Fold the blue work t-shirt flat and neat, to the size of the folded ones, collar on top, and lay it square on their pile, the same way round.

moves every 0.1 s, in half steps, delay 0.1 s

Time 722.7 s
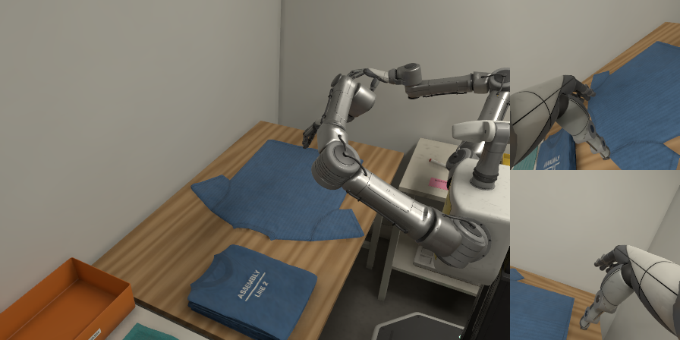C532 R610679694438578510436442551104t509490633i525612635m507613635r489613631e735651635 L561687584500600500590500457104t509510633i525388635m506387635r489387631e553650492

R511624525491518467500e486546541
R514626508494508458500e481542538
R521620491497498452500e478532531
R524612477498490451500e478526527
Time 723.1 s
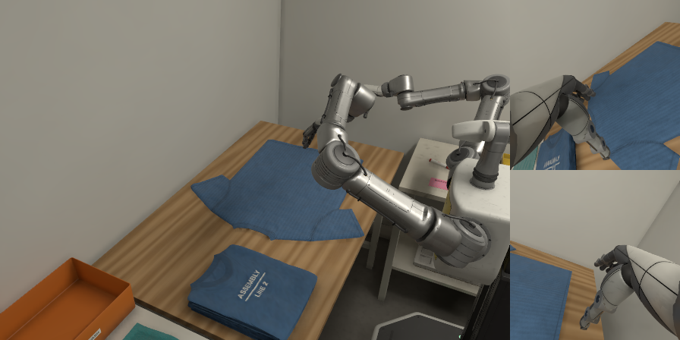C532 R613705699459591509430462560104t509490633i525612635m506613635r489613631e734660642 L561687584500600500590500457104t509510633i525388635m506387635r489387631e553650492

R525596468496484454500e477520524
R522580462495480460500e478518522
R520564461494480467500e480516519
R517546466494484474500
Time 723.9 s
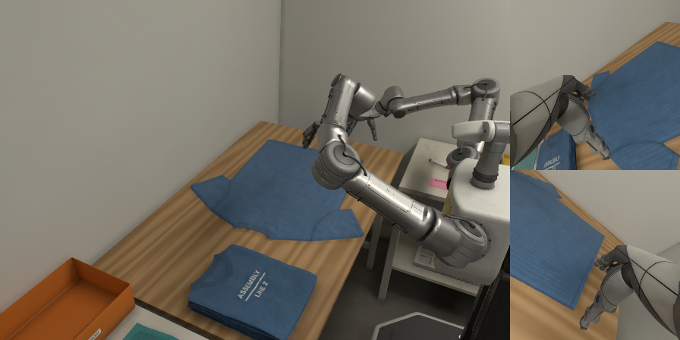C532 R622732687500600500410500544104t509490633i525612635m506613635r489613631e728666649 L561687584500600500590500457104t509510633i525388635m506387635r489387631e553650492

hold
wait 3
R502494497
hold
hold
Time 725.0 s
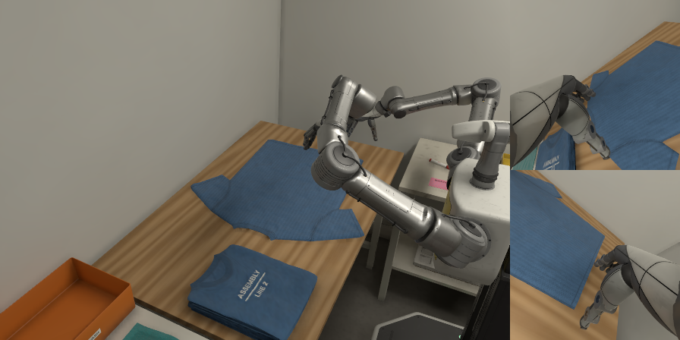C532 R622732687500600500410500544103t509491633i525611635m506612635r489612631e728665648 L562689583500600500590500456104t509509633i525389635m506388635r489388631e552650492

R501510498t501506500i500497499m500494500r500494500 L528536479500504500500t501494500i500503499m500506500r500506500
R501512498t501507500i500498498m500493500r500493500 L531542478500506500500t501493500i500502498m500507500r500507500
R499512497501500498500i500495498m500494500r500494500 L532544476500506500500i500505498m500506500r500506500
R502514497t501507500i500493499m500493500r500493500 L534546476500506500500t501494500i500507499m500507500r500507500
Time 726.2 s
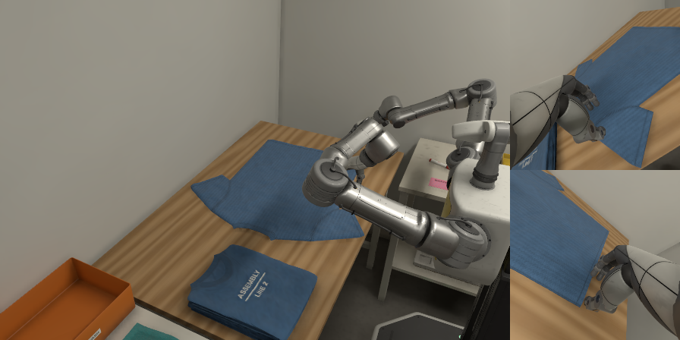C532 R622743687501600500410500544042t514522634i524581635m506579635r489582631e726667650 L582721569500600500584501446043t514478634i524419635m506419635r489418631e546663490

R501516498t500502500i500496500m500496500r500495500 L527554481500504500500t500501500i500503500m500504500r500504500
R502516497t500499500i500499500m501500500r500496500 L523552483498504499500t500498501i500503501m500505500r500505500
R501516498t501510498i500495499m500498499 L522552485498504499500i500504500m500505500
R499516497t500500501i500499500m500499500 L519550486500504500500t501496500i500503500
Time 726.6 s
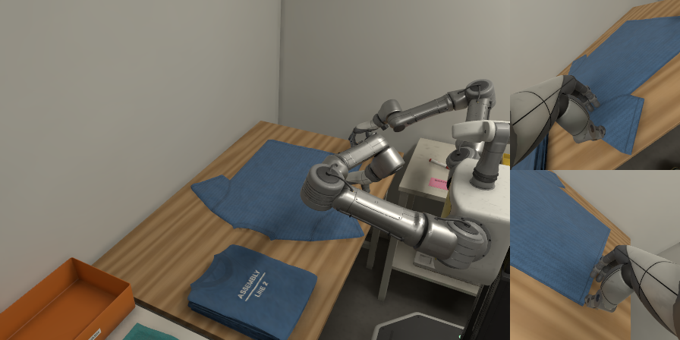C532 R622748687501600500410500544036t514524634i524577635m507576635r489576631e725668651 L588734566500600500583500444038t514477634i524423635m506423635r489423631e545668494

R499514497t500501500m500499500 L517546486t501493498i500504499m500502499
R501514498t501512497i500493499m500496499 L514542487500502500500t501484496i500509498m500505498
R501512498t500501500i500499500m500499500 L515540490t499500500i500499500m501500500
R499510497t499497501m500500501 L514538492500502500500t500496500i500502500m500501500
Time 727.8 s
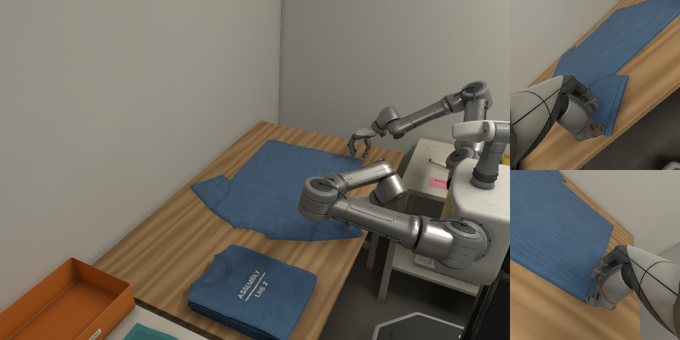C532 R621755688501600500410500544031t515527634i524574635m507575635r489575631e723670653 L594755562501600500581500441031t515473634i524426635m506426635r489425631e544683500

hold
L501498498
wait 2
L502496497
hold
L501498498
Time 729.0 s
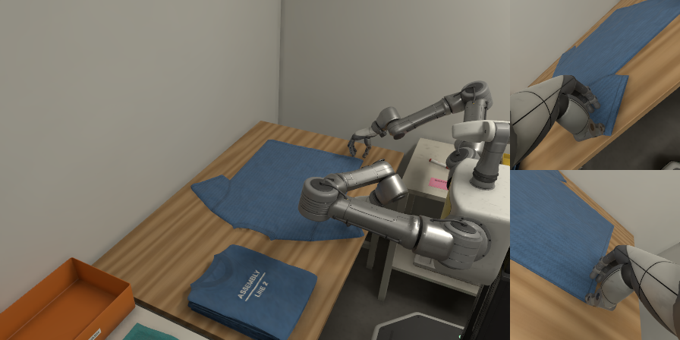C532 R621756687500600500410500544031t515527634i524574635m507575635r489575631e723670653 L594756562501600500581500441031t515473634i524426635m506426635r489425631e544683500

R497514496 L497516496501500503500
R497516496 L497516496
R499516497 L497516496
R500512496 L497514496
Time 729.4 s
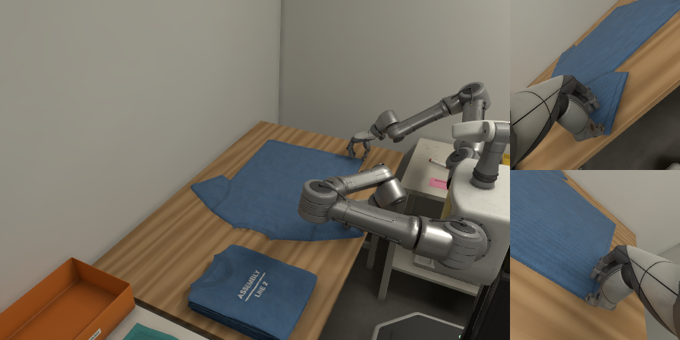C532 R621760687501600500410500544031t515527634i524574635m507575635r489575631e721672654 L593760562499600500580501441031t515473634i524426635m506426635r489425631e544685501

R500508496 L497512496
R499504497 L499506497
hold
hold
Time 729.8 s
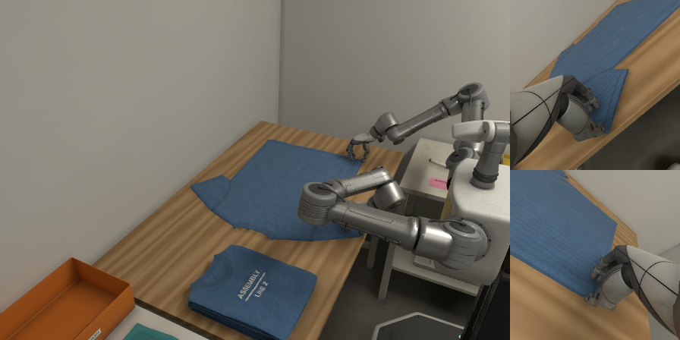C532 R620762687500600500410500544031t515527634i524574635m507575635r489575631e721673655 L592762561499600500581501441031t515473634i524426635m506426635r489425631e544687500

hold
R502498497 L502500497
R502502497 L501502498
R501504498 L501504498
R501506498 L501504498
R501504498
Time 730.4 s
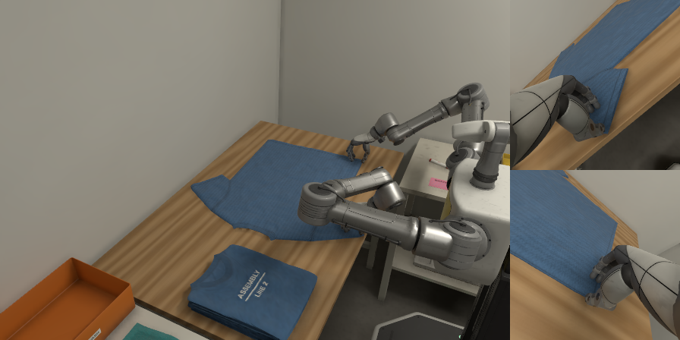C532 R620763687500600500410500544031t515527634i524574635m507575635r489575631e720673655 L593763562499600500581501441031t515473634i524426635m506426635r489425631e544688501

R501504498 L499502497
R501506498 L501504498
R502506497i501501501 L501506498
hold
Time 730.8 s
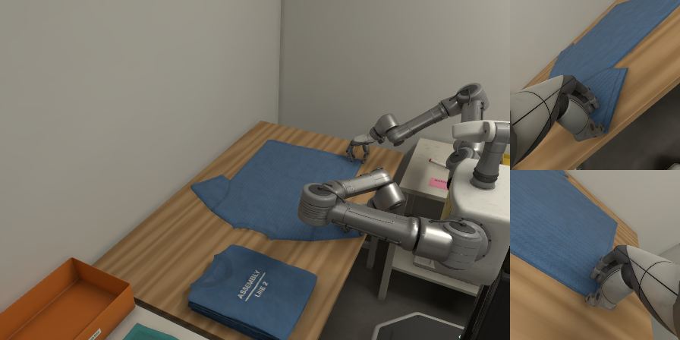C532 R620763687500600500410500544031t515527634i524574635m507574635r489575631e720674655 L593763561499600500581501441031t515473634i524426635m506426635r489425631e544688501

Li501499501m500499501
R501508498t500503499r500497500 Li500498500r500502500
R498506499t501507499i500498500m500499500r500494500 L498504499t501491499i500503500m500502500r500505500
R498506499498500499500t501515496i499493498m500496499 Lt502478494i499510497m500505498
R498506499t502524493i499488497m500494498 L497502501t504466487i498518495m500509497
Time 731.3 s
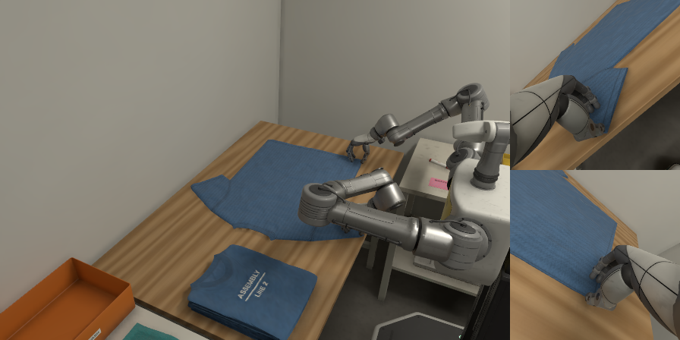C532 R620763687500600501410499544028t515529634i525573635m507574635r489572631e720674655 L592763562499600501581501441030t515472634i525426635m506426635r489427631e544688501

R499506497t503532487i498482494m499491497r500498500 Lt504466484i498520493m500511496r500503500
R499504497t502524489i498484495m499492498r500498500 L498500499t501480491r500503500
R499502497t501518491i499486495m500493498r500497500 L498502499t501483492i499514495m500506499r500504500
R498502499t500515493i499488496m500495499r500497500 L497504501t500485494i499514496r500504500
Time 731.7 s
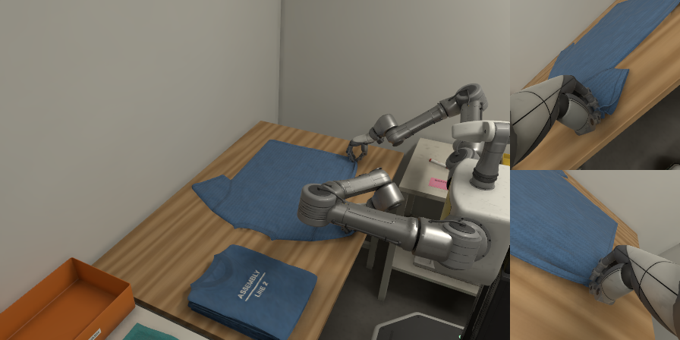C532 R619764687500600500410500544000t519550628i524564633m506566633r489568631e719674656 L592764562499600500581501441000t519449628i524435633m507435632r489431631e544688500

Rt500515493i499487496m500495499r500496500 L497504501t500486493
R497504498t500512495i499488497 L497504501t500487495i499513496r500503500
R496504500t500514494i499487496m500495499r500497500 L497506501t500487495i499513496m499506499r500503500
R496506500t500513495i499489496 L496504503t500488495i499512496
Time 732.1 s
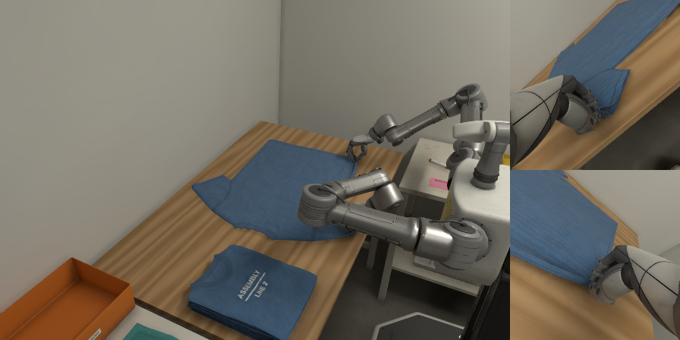C532 R619764688500600500410500544000t519549629i524563634m506564633r489564631e719674656 L591764562499600501581501441000t519450629i524436634m507436633r489435631e544688500

Rt501517492i498487495m500494498r500498500 L496504503t501481491i498517494m500508498r500502500
R498506499t501517493 Lt501481491r500502500
R497506501t502524487i497483493m500492497 L497504501t502477488i498519493m500508497
R496506500t503526486i497481492r500499500 L495506502t502476487i498520492r500502500
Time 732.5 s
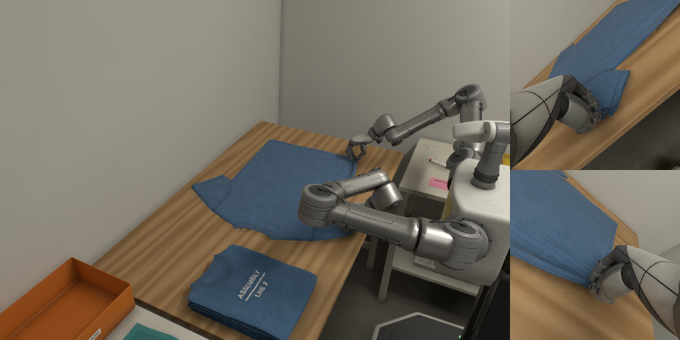C532 R618764688500600500410500544000t519549630i525562634m506562633r489562631e719675656 L591763563499600501580501441000t519450629i524436634m506438634r489438631e544688500

R496506500t503527486m499491497r500498500 L495504502t502474486i498521491m500509496
Rt503527485i497480492 Lt503474486i497522491r500502500
R498506499t503527485 L497504501t503474486m500508497
R498506499t503528484i495480491m500491496r500498500 L497504501t503474485
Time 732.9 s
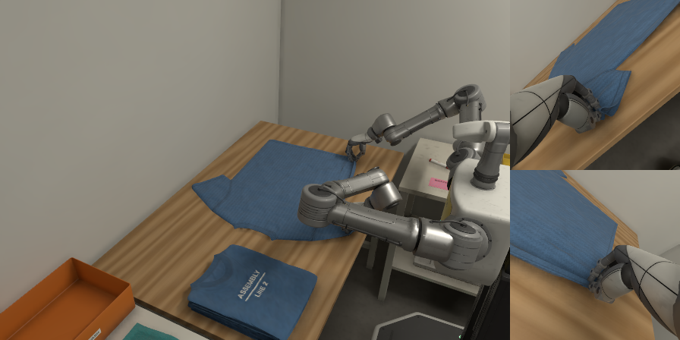C532 R618764688500600500410500544000t519550630i527561634m506561634r489560631e718675657 L590763563499600501580501441000t519449630i524436635m507441633r489440631e544688499

Rt503528484i493482492 L496506500t503473485i500524490r500501500
R499504497t503528484m500491496r500498500 L497504498t503473485m499507497r500501500
Rt503528484i493481492 Lt503473484i498525489
Rt503528484i497478490 Lt502475486i491522491m500505498r500502500
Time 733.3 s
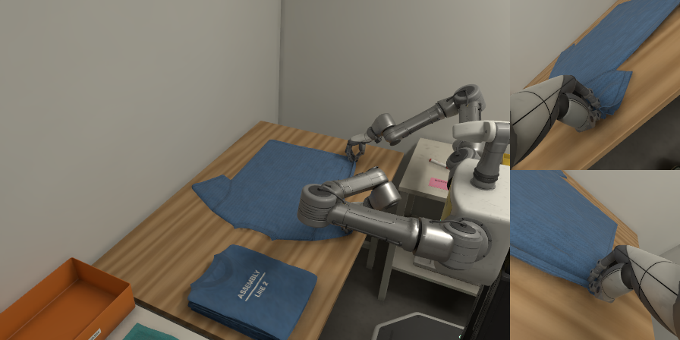C532 R617763688500600500410500544000t519551630i524562635m506560634r489558631e718675657 L589763563499600501581501441000t520446629i530438635m506445632r489442631e543688499

Rt503528484i499476489 Lt502478487m500504499r500503500
Rt503528484 L503504499t502478487
Rt503527484m500492496 Lt502479487i490524489r500502500
R500506496t503527484m500491496r500499500 Lt502480488i491526489m500503499
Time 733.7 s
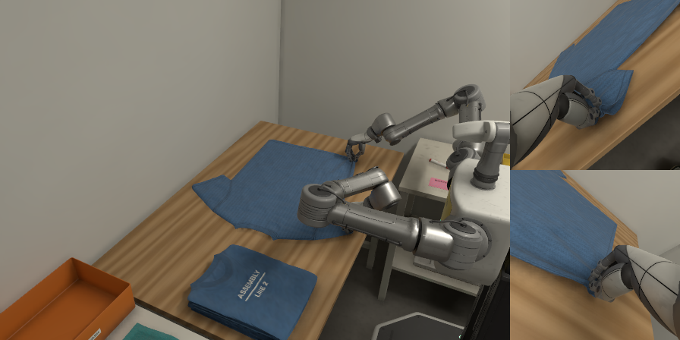C532 R617763689499600500410499544000t519552630i526562635m506559633r489557631e718675657 L590763564499600501580501441000t521440627i530436636m506450631r489444631e543688499

Rt503527484i494478490 Lt502480488
Rt503527484 Lt502480487i491527488r500501500
Rt503527484 Lt502479487i493530487
Rt503527484i495477489 Lt502480487
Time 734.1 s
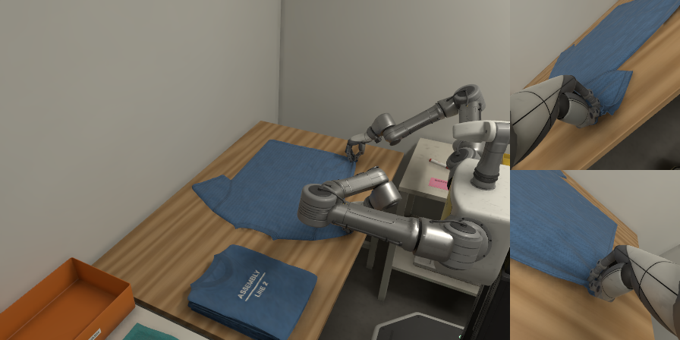C532 R617763689499600500410499544000t519552630i526561635m507559634r489556631e718675657 L590763564499600501580501441000t521440627i527434637m506452630r489445632e543688499

Rt503527484 Lt501481488
Rt503527484 Lt501481488r500501500
Rt503527484 Lt501480488
Rt503527484 Lt501480487m500501499
Rt503527484 Lt501480487m500502499
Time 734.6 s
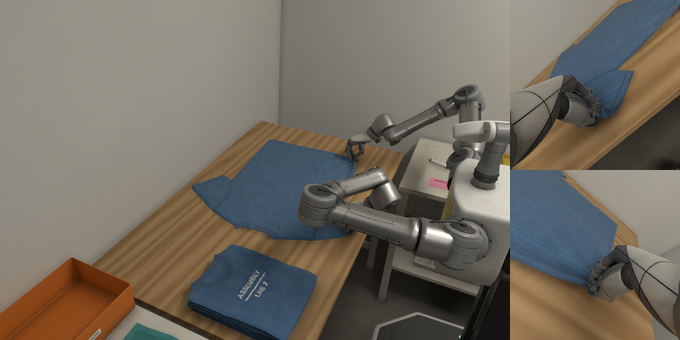C532 R617763689499600500410499544000t519552630i526561635m507559634r489556631e718675657 L590763564499600501581501441000t521438627i528434637m506452630r489447631e543688499

Rt503527484 Lt501480487i492531486
Rt503527484 Lt501480487
Rt503527484 Lt501480487
Rt503527484 Lt501480487
Rt503527484 Lt501480487
Rt503527484 Lt501480487
Rt503527484 Lt501480487m500501500
Rt503527484 Lt501480487
Rt503527484 Lt501480487
Rt503527484 Lt501480487r500501500
Rt503527484 Lt501480487
Rt503527484 Lt501480487
Rt503527484 Lt501480487
Rt503527484 Lt501480487
Rt503527484 Lt501480487
R501504498t503527484 L498506499t501480487
R499500497t503527484 L497500501t501480487
R499496497499500497500t503527484 L496492503497500498500t501480487
R498490499499500497500t503527484 L495482502t501480487
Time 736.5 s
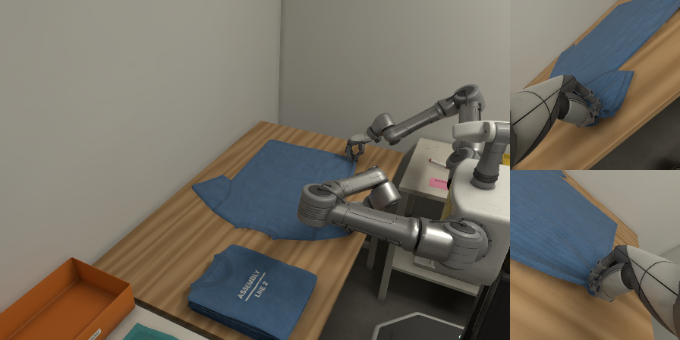C532 R617763689500600500410500544000t519552630i526561635m507559634r489556631e718675657 L589763564499600501581501441000t521438627i529434637m506453630r489448631e543688499

R498484499499500497500t503527484 L496474500t501480487
R498480499500502496500t503527484 L496470500498498499500t501480487
R497480498t503527484 L495470502t501480487
R497482498499500497500t503527484 L494470503t501480487
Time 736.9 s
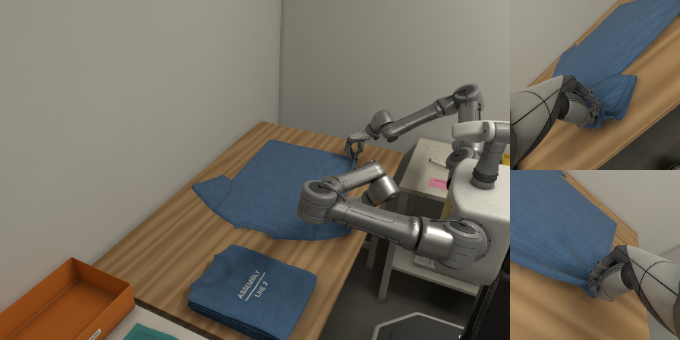C532 R616760689503600499411503545000t519552630i527562635m507559634r489556631e717675657 L588757565500600499581499441000t521438627i528434637m506453630r489448631e543684497

R498482499t503527484 L495472502t501480487
R498482499499500497500t503527484 L496474500499500497500t501480487
R498484499499500497500t503527484 L495476502t502480487
R498486499499500497500t503527484 L495480502498498499500t501480487
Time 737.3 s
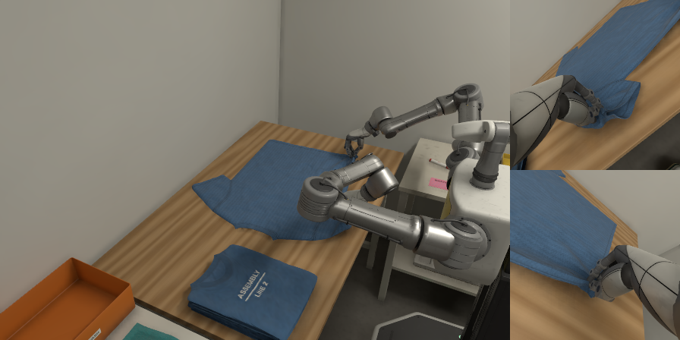C532 R616757689504600498411505545000t519552630i527562635m507559634r489556631e717674657 L587751565502600498581498441000t521438627i529434638m506453630r489448631e543680496

R499490497t503527484 L496486500t501480487
Rt503527484r500499500 Lt501480487
R501498498t503527484 L502498497t501480487
Rt503527484 Lt501480487
Rt503527484 Lt501480487
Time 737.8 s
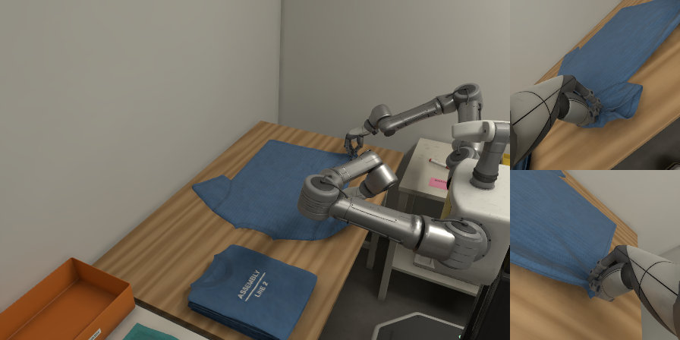C532 R615756689505600498411506545000t519552630i527562635m507559634r489556631e717674657 L586749566502600498581497442000t521437627i529433638m506453630r489448631e543678495

Rt503527484 Lt501480487m500502499
Rt503527484 Lt501480487
Rt503527484 L502500497t501480487i491532486
Rt503527484m499490495 Lt501480487
Rt503527484 Lt501480487
Rt503527484 Lt502480486r500501500
Rt503527484 Lt502480486
Rt503527484 Lt502480486
Rt503527484 Lt502480486
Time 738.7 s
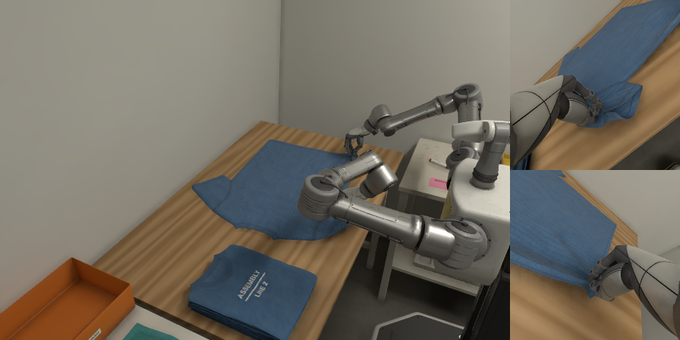C532 R615756689505600498411506545000t519553630i527562635m506559634r489555631e717674657 L586749566502600498581497442000t521437627i530435638m506453630r489449631e543678495

Rt503527484 Lt502480486
Rt503527484 Lt502480486
R501496498t503527484 L496494500t502480486
R498492499498500499500t503527484 L492486502t502480486
R496490500t503527484 L488478505t502480486
R495490502499500497500t503527484 L485476506501498498500t502480486
R495490502t503527484 L483476506t502480486
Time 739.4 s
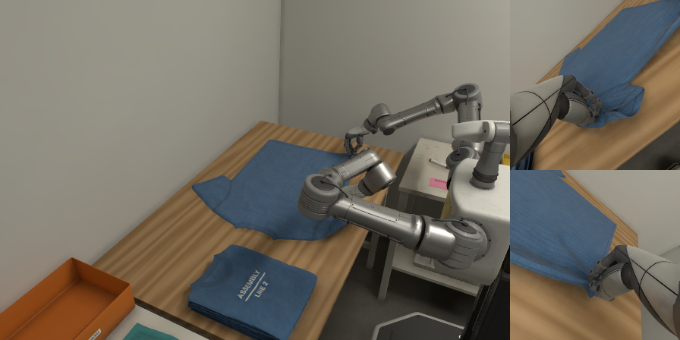C532 R615755690506600497411507545000t519553630i527562635m506559634r489555631e716674657 L584747566502600498581497442000t521438627i530435638m506453630r489449631e543676494

R493488501499500497500t503527484 L482474508499498497500t502480486
R495488502499500497500t503527484 L479472509t502480486
R494488503499500497500t503527484 L477472508t502480486
R493488505497500496500t503527484 L475472511501498498500t502480486
